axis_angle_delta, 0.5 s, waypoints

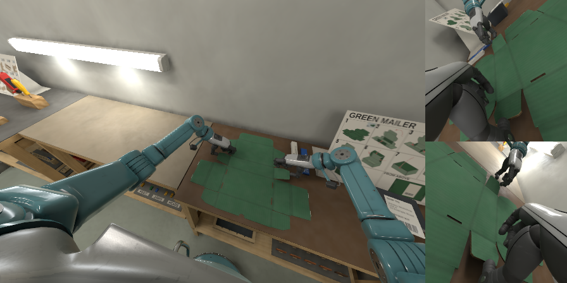R 553 -166 29, 5 16 -99, 24 96 17, 32, tips 15 14 108, 16 78 107, 6 43 74. L 554 113 29, 5 -16 -99, -23 96 -16, 32, tips 16 -14 108, 16 -78 108, 6 -44 74. Base. Head 19 47. Camera 128 26 587, 65 22 -73, 32 -95 0

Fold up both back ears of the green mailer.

right position: 0.0 4.1 2.9; rotation: 0.98 -0.18 0.00 4.0; gripper: 2.6; thumb: 0.2 0.5 -0.2; index: 0.0 0.0 0.0; middle: 0.0 0.0 0.0
left position: -0.1 -4.1 2.9; rotation: -0.99 -0.16 -0.01 3.8; gripper: 2.6; thumb: 0.1 -0.5 -0.3; index: 0.0 0.0 0.0; middle: 0.0 0.0 -0.1
